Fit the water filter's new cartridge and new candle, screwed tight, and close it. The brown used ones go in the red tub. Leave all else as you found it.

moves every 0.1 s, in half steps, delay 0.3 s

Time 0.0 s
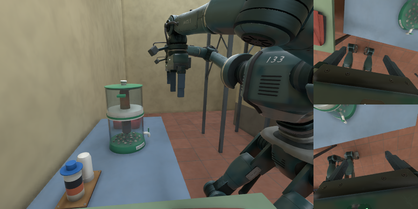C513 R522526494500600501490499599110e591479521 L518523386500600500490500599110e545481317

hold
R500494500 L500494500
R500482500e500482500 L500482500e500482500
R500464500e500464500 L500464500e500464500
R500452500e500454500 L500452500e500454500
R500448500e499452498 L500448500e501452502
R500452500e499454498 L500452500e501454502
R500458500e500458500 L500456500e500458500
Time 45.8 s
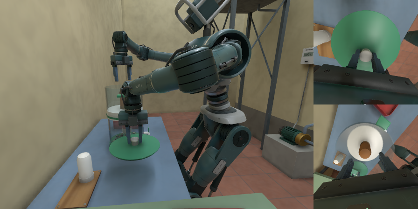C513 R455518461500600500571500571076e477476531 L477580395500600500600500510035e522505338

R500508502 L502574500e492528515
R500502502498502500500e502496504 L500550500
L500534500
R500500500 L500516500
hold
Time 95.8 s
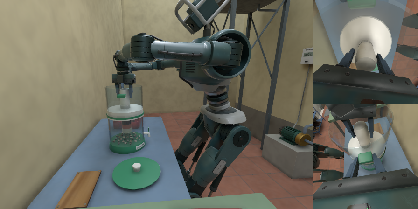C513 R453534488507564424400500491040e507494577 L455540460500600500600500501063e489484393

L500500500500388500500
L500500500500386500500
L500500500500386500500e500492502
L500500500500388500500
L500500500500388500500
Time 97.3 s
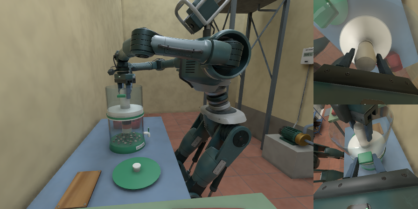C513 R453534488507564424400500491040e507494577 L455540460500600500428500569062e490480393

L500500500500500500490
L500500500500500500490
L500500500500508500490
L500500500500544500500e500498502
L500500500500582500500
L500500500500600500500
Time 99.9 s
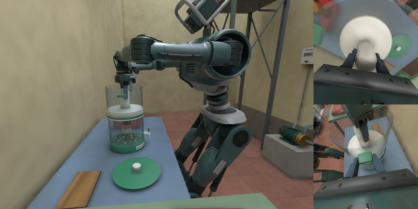C513 R452534488507564424400500491040e507494577 L455540460500600501525501403051e489486393

L500500500498524500500
hold
hold
L500500500498500500512
hold
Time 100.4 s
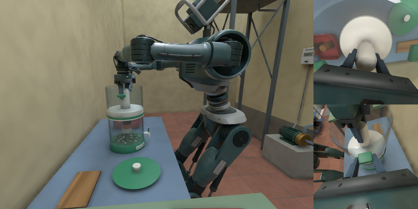C513 R453534488507564424400500490040e507494577 L455540460500600501469501405051e489486393

hold
hold
L500500500500492500500
L500500500500454500500
L500500500500414500500
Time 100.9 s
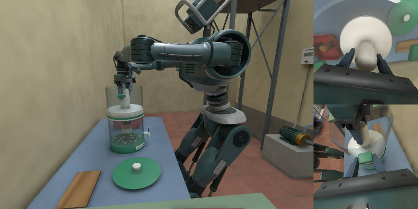C513 R453534488507564424400500490040e507494577 L455540460500600500469500405063e489486393

L500500500500392500500e500492502
L500500500500388500500
L500500500500388500500
L500500498500388500500
L500500498500386500500e500492500
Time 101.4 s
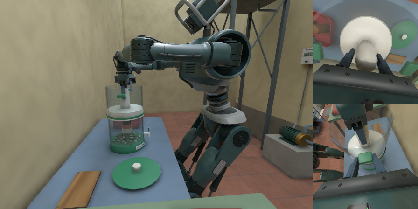C513 R453534488507564424400500490040e507494577 L455540460500600500531500405063e489485393

L500500500500386500500
L500500500500388500500
L500500500500388500500e500494502
L500500498498388500500
L500500500500386500500
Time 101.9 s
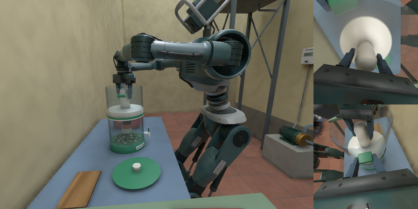C513 R453534488507564424400500490040e507494577 L455540460500600500597500478063e489485393

L500500500500388500500e500494502
L500500500500388500500
L500500500500388500500e502486500
L500500500500388500500
L500498500500388500500
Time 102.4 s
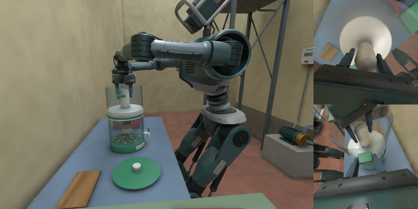C513 R453534488507564424400500490040e507494577 L455540460500600500570500572063e489483393

L500500500500386500500
L500500500500386500500e502490498
L500500500500386500500
L500500500500388500500
L500500498498396500500
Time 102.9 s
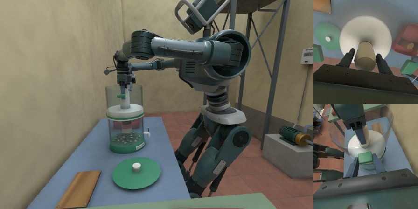C513 R453534488507564424400500490040e507494577 L455540460500600500464500593063e490481393

L500500498498432500500e502488502
L500500500
hold
L500500500500500500460
L500500500500500500460
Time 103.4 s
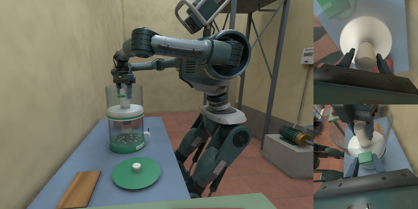C513 R453534488507564424400500490040e507494577 L455540460500600500412501547063e490478394

L500500500500500500460
L500500500502502500460
L500500500502508500490
L500500500500544500490
L500500500500582500490
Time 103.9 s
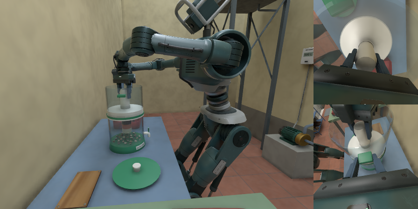C513 R453534488507564424400500490040e507494577 L455540460501600500412501547051e490479394

L500500500502600500500
L500500502502604500500e500504496
L500500502502606500500
L500500502502608500500
L500500502502606498500
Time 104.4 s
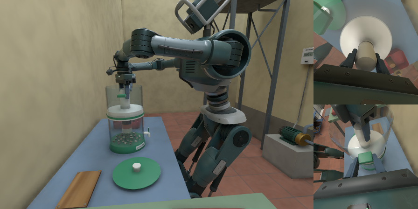C513 R453534488507564424400500491040e507494577 L455540460500600500453500588051e490481394

L500500502500606498500e500506500
L500500502500606498500
L500500500500604498500
L500500500500606498500e500504498
L500500500500608498500
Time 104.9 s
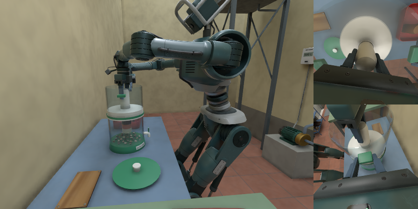C513 R453534488507564424400500491040e507494577 L455540460499600500547501588051e489483393

L500500500500606498500
L502500500500606498500
L502500500498606498500e500504502
L502500500498604498500
L502500500498606498500
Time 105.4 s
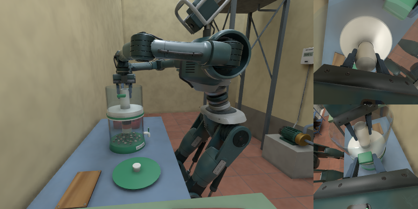C513 R453534488507564424400500491040e507494577 L455540460499600500600501501051e489485393

L500500500498606498500e499500506
L500500500498606498500
L500500500498606498500
L502500500498606500500
L502500500498600500500e500496504
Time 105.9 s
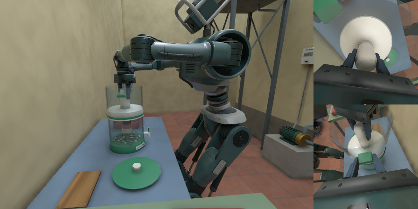C513 R453534488507564424400500491040e507494577 L455540460500600501565501424051e489485392

L500500500498564500500
hold
hold
hold
L500500500498528500500
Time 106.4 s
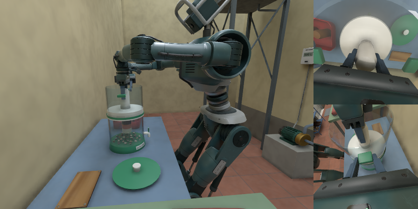C513 R453534488507564424400500491040e507494577 L455540460500600501495501400051e489486392

L500500500498556500500
L500500500498570500500
L500500500498570500500
L500500502498570500500
L504500504500572500500
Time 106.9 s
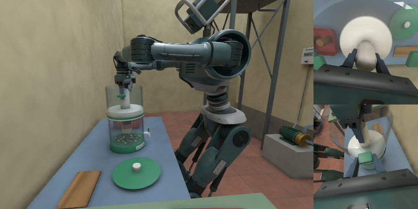C513 R453534488507564424400500491040e507494577 L455540460500600501471501404051e489487393

L502500504500552500500
L502500502500524500500
hold
hold
R498500498500496500524 L502500504500510500515
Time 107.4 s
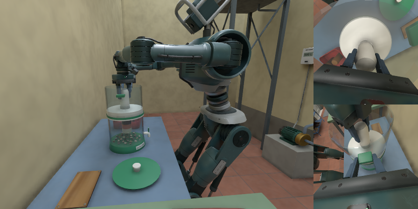C513 R453534488506564424400500493040e508494578 L455540459500600500432500427051e489488393

hold
R500500500
hold
hold
hold
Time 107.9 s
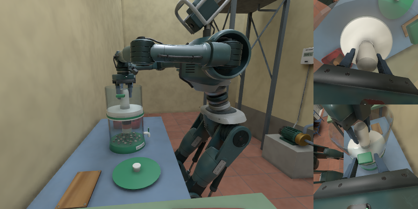C513 R452534488506564424400500492058e507494577 L455540460500600500429500430066e489487393

R499492510 L500488500e502486496
R497480526 L500466500
R495462546 L500436500
R493446564 L500408500
R495442568 L504400484500496500500
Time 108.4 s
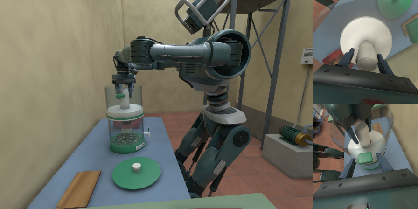C513 R452533489507564424400500491064e508494578 L455538460500600500428500430066e489485393

R496452556 L514416461500488500500e512454465
R496470534 L522446432500480500500e515468433
R498488514 L530478409500472500500e520488410
R500498502 L534502395500468500500e527504396
L536508391500468498500e538508392
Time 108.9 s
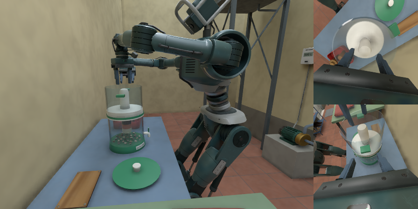C513 R451520504507564424400500491064e514491581 L457516455500600500432500426066e492474386

L538508392500468498500
L538508392498466498500
L536510393498466500500
L536518393500464500500
L533532401500464498494e567518421
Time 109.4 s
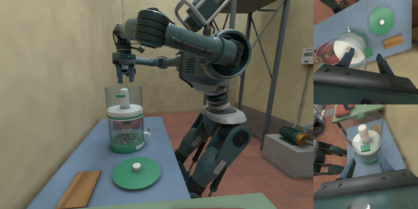C513 R451519505507564424400500491064e514491581 L467516427500600500456500410066e502476359

L530548413500462498500e566520433
L524566432498462500500
L518584450498462500500
L512598467500464500500
L506608483500466500500
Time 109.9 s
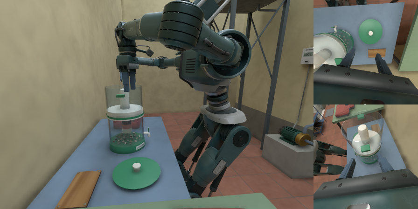C513 R451520505507564424400500491064e514491581 L475525401500600501489501401060e519482339

L503612494500466500500
L502614500500466500500e495540506
L500614500500468500500
L500612500500468500500
L502614500500468500500
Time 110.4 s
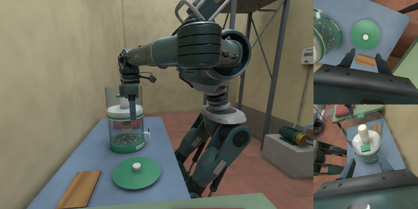C513 R451520505507564424400500491064e514491581 L477553395500600500522500402060e523494336

L502612502500468502500
L502602500500472502500
L500582500500476500500
L500556500500484500500
L500528500500492500500
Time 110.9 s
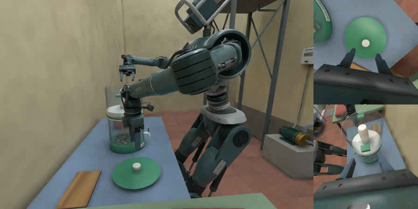C513 R451520505507564424400500491064e514491581 L477583395500600500549500413060e521507339

L500510500
L498504500500498502500
hold
hold
hold
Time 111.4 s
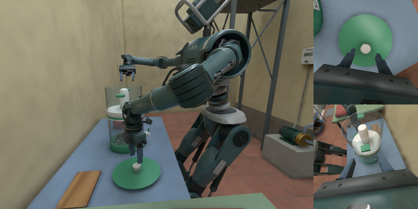C513 R451520505507564424400500491064e514491581 L477593395500600500558500419060e521512341

L500514500e496500504
L500530500
L500540500
L502542502
L502540500
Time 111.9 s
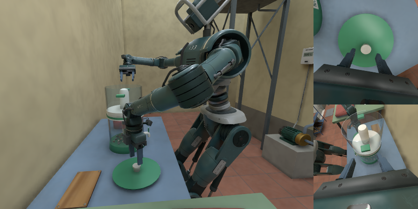C513 R451520505507564424400500491064e514491581 L477597395500600500559500419060e520512341

L500534500
L500520500
hold
hold
L500498500500500500460
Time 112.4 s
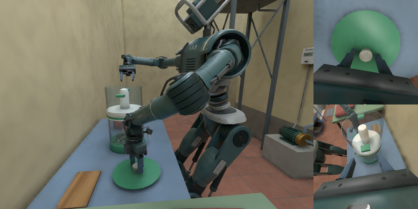C513 R451520505507564424400500491064e514491581 L477606395500600500559500419060e520517344

L500500500500500500460
L500500500500500500460
L500500500500500500460
L500500500500500500460
hold
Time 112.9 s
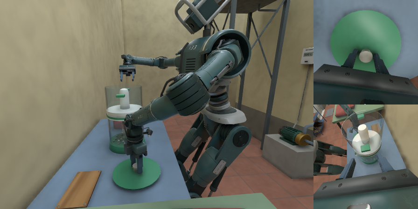C513 R451520505507564424400500491064e514491581 L477606395500600500559500419040e520517344

L500496500
L500476500
L498448500
L498418500
L498396500
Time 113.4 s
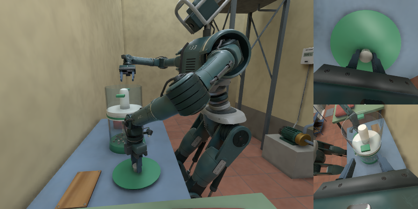C513 R451520505507564424400500491064e514491581 L477604395500600500558500419034e520516343

L498386500e504446480
L498386500e504444482
L500386500
L500386500
L498386500
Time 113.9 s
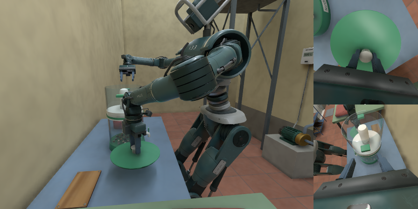C513 R451520505507564424400500491064e514491581 L477578395499600500558500419034e522504338

L498386500
L498386500
Re500500502 L500388500e498450500
L498386502e493448507
Re500496500 L495390508e491452509
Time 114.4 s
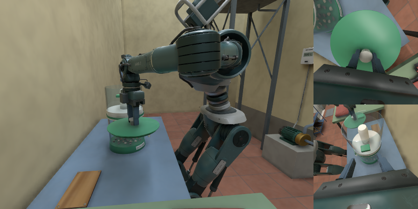C513 R451520505507564424400500491064e514491581 L477547395500600500558500419034e523492336

L491394525
L483400544
R500502502 L476424568
L468446587
L465470601e435468579
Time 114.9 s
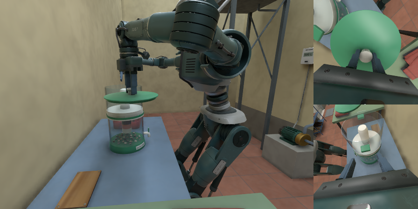C513 R451520505507564424400500491064e514490581 L475516402500600500558500419034e518479340

L464486605e438474588
L464494607e444484590
L464496607e449488595
L464498609e457486600
L464498609
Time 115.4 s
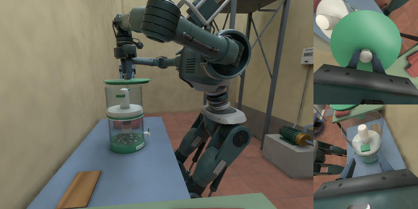C513 R451520505507564424400500491064e514490581 L467510426500600500558499419034e501472362

L464498609
L465502601
L474520572
L486536539
L493532513
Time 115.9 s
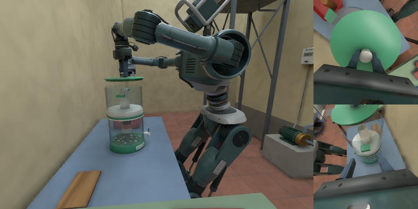C513 R451520505507564424400500491064e514490581 L457510455501600500558499419034e492470390

L498518504
hold
L500502498
hold
hold
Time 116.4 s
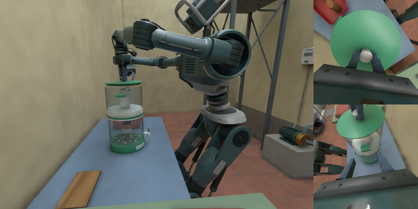C513 R451520505507564424400500491064e514490581 L456516460500600500558500419034e491473395

hold
L498510500
L494520499
L496524500e498506500
L498522502e500502498
L500514500e500502496
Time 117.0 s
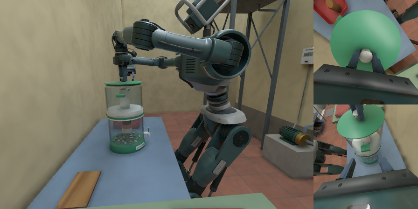C513 R451520505507564424400500491064e514490581 L455518460500600500558500419034e491475395

Le500502498
hold
hold
L500506500500500500535
hold
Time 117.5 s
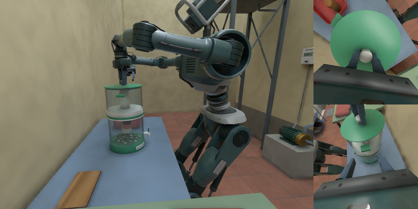C513 R451520505507564424400500491064e514491581 L455521460500600500558500419034e491475395

hold
hold
hold
hold
L500496500
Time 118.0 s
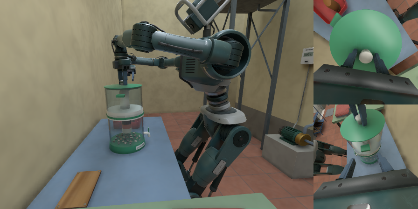C513 R451520505507564424400500491064e514491581 L455521460500600500558500419059e490475395

L500478500
L500456498
L506434485
L510426467
L519444438
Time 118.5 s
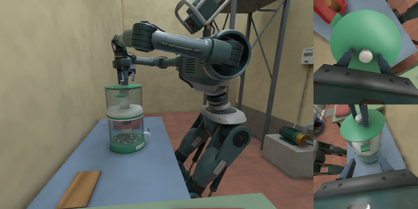C513 R451520505507564424400500491064e514490581 L455518460500600500558500419069e491473395

L526472412e517488415
L531490399e525496400
L531494399e531500403
L531494399e542486406
L529492405e548484415
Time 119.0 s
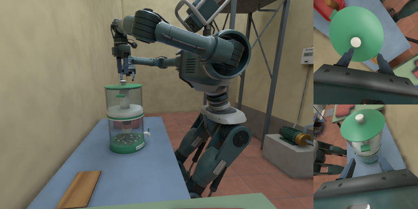C513 R451520505507564424400500491064e514490581 L460505442499600500558501419069e495468378

L525494422e539494434
L518498444
L509498471
hold
L500500500
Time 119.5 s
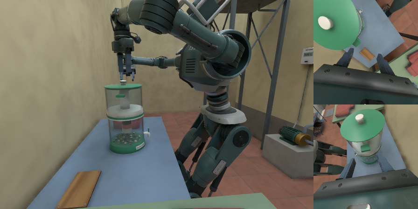C513 R451520505507564424400500491064e514490581 L467504421499600500558501419069e505467358

hold
hold
hold
hold
hold
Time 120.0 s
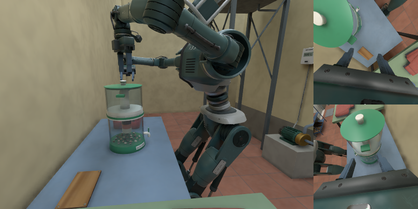C513 R451520505507564424400500491064e514490581 L467504419500600500558500419069e506467357

hold
hold
hold
hold
hold
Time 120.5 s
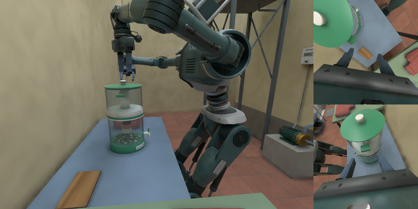C513 R451520505507564424400500491064e514490581 L467504419500600500558500419069e506467357

done
